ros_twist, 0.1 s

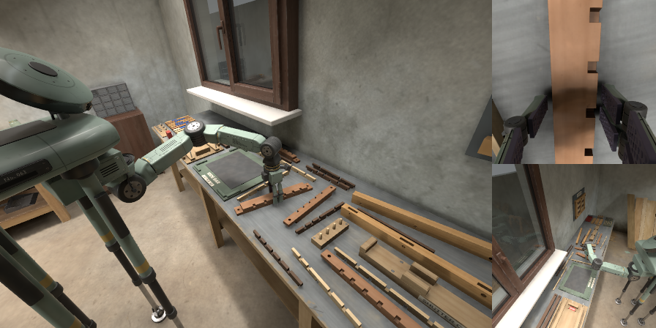R 636 -412 16, 0 0 -100, -56 -83 0, 60. Base. Camera -32 -827 672, 66 55 -52, 58 -81 -12

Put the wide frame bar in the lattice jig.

twist: {linear: {x: 0.000, y: 0.000, z: 0.000}, angular: {x: -0.01, y: 0.03, z: 0.00}}
gripper: {position: 0.020}
cmd_vel: {linear: {x: 0.000, y: 0.000}, angular: {z: 0.00}}
